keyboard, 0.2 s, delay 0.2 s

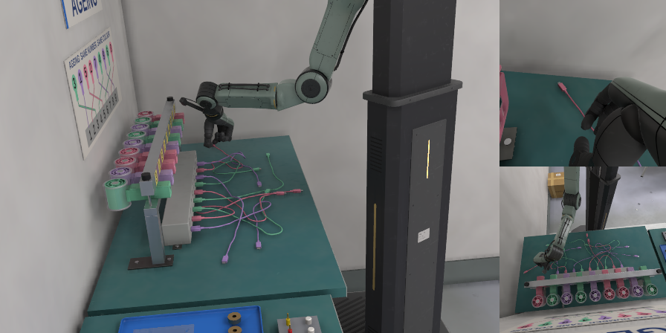R -179 662 1835, -25 97 8, 47 5 88, 4, tips 22 39 129, 24 73 130, 8 52 89, -13 48 80. Base. Camera 713, -3 38 93, 100 7 0

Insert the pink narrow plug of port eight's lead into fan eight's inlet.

> a2 f3 w40 e6
